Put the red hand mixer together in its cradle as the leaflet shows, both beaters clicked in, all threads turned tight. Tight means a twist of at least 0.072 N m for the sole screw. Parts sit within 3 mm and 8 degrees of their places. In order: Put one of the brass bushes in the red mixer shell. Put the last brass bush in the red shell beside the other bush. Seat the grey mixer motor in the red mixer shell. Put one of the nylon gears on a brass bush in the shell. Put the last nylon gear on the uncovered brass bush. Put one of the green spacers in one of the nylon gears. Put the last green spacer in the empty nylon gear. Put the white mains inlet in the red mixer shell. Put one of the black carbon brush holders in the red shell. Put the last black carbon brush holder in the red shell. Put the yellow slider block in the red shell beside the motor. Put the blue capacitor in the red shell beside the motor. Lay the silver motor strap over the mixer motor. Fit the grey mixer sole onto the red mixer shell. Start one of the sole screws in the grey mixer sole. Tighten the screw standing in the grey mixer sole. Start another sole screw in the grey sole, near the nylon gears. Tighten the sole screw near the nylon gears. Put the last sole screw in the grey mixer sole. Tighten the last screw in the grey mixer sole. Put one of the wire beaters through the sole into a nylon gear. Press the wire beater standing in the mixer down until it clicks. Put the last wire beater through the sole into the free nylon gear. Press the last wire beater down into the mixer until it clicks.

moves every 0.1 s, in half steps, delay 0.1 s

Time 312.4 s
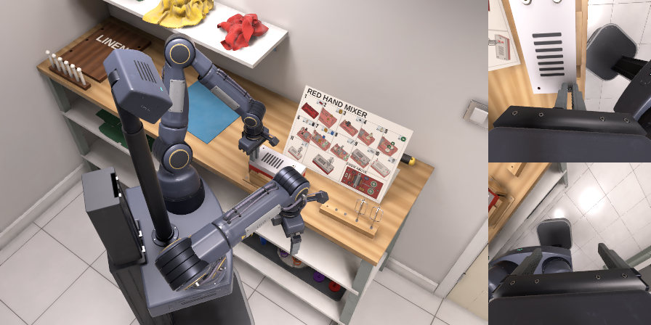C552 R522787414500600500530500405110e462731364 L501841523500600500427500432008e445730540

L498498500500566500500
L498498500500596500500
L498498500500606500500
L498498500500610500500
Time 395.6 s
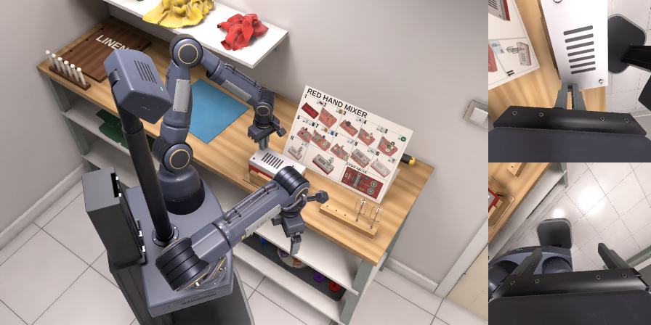C552 R522787414500600500530500405110e462731364 L510841536500600500410500456008e449733544

L498498500500610500500
L498498500500608500500
L498498500500610500500
L498498500500608500500e494512521
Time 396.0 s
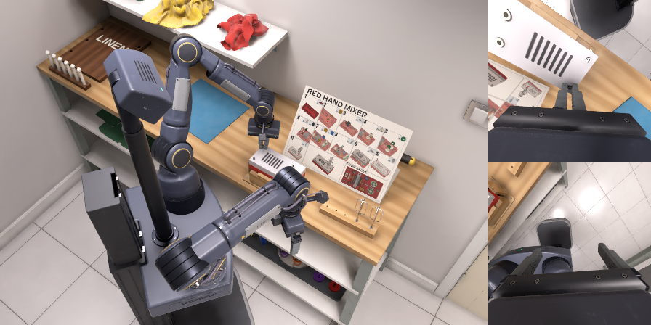C552 R522787414500600500530500405110e462731364 L510841536500600500404500527008e448735546

L498498500500610500500
L498498500500602500500
L498498500500564500500
L498498500500524500500
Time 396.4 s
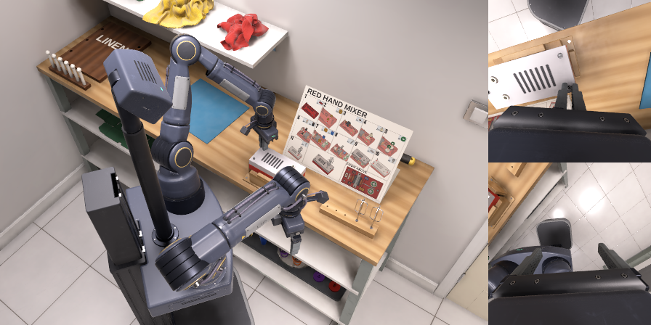C552 R522787414500600500530500405110e462731363 L510841536500600500457500590008e447738551

hold
hold
L498498500500500500510
L498498500500500500506
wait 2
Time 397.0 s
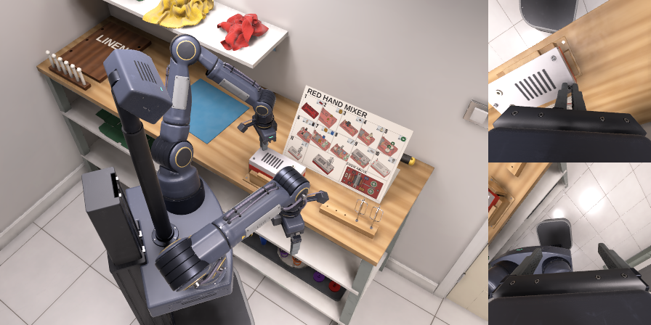C552 R522787414500600500530500405110e462731364 L510841536500600500461500592008e447738551

hold
hold
L496498497500492498500
L496498497500454498500
